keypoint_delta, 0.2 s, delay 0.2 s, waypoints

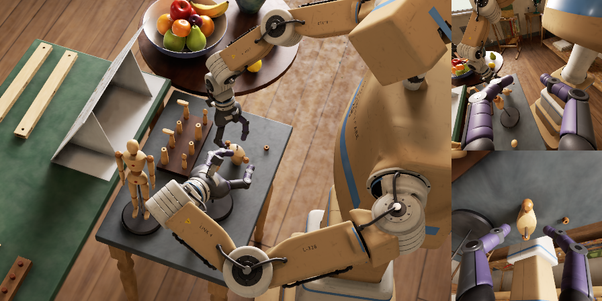R 76 1638 1162, 21 95 -23, 74 0 67, 53, tips 0 -35 146, 0 35 147. L 69 1269 848, 59 35 72, 77 4 -64, 43, tips 0 30 146, 0 -30 147. Base. Camera 2464, 2 82 57, 100 -3 0

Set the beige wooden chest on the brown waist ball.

R500500500496501497503500502t500500500i500500500 L500500500503501496496500502t500500500i500500500 B500500500
